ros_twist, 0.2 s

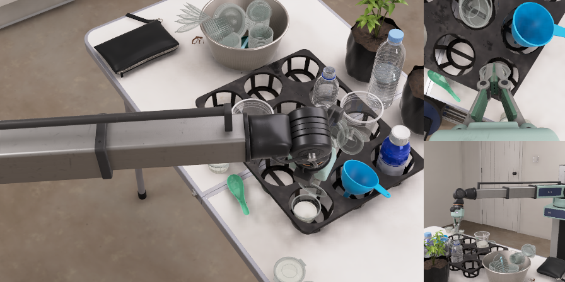R 875 -393 103, 30 16 -94, 48 -88 0, 0. Camera 303 -958 1173, 33 54 -77, 85 -53 -1

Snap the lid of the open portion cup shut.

twist: {linear: {x: -0.065, y: -0.033, z: -0.068}, angular: {x: 0.00, y: 0.00, z: 0.00}}
gripper: {position: 0.000}
